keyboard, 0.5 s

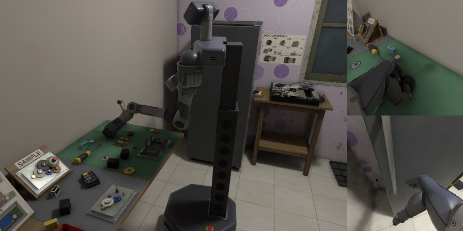R 179 598 2130, -32 85 43, 80 0 60, 96, tips 15 -12 123, 21 106 124, 4 106 125, -13 107 122, -28 104 102. L -395 721 1353, -36 87 34, 68 0 73, 13, tips 17 -27 107, 17 -67 108, 7 -43 74, -10 -40 66, -21 -39 60. Base. Camera 733, 0 40 92, 100 -1 0

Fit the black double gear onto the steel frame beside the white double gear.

L> a3 f10 w4
